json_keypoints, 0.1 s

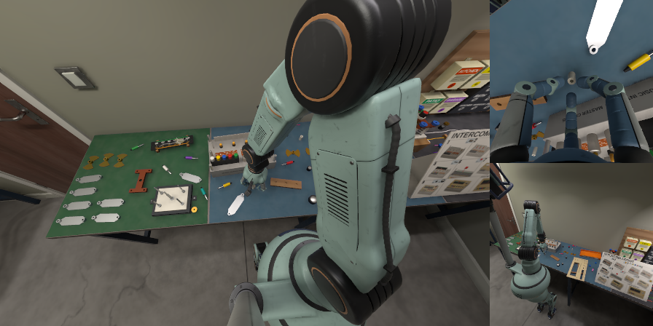R 307 139 51, -1 0 -100, 81 58 -1, 23, tips 0 -21 146, 16 9 145, -17 10 145. Base. Head -5 60. Camera 35 204 713, 50 -4 -87, -9 -100 0
{"arm": {"points": [308.1, 140.0, 171.0, 289.3, 126.8, 51.2, 324.4, 152.0, 50.8], "thumb": [0.0, -20.7, 145.6], "index": [16.2, 9.4, 145.4], "middle": [-16.8, 9.5, 145.2]}, "base": [0.0, 0.0, 0.000], "head": [-0.087, 1.049]}

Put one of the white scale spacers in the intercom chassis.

{"arm": {"points": [308.0, 140.5, 154.6, 288.3, 126.5, 34.8, 325.4, 153.4, 34.4], "thumb": [0.0, -21.4, 146.0], "index": [16.1, 9.6, 144.8], "middle": [-16.8, 9.8, 144.7]}, "base": [0.0, 0.2, 0.000], "head": [-0.090, 1.046]}
